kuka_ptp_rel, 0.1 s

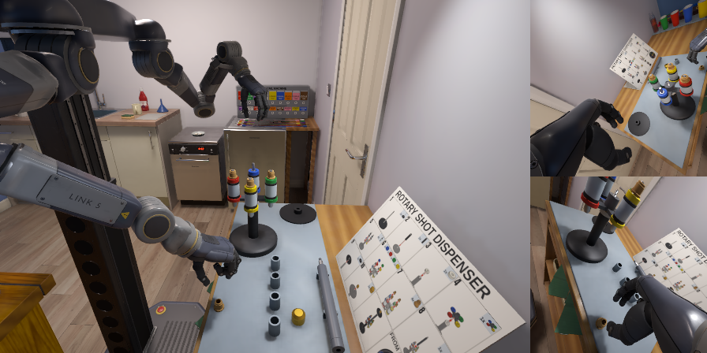R joints 84 78 -139 103 55 -11 6, 357 -277 100, 0 0 -100, 81 58 0, 35, tips 15 22 124, 24 72 125, 6 72 126, -10 41 66, -22 39 60. L joints 64 56 -57 122 67 -95 5, 411 201 373, 0 0 -100, -83 56 0, 44, tips 15 -17 124, 24 -76 125, 6 -76 125, -10 -40 66, -22 -39 59. Torso joints 789. Base. Camera 485 -734 565, -3 91 -42, 100 4 0

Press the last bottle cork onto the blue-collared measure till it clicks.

R: PTP_REL {A1 -1.15, A2 -0.84, A3 -1.45, A4 -2.61, A5 0.43, A6 2.17, A7 -0.31}
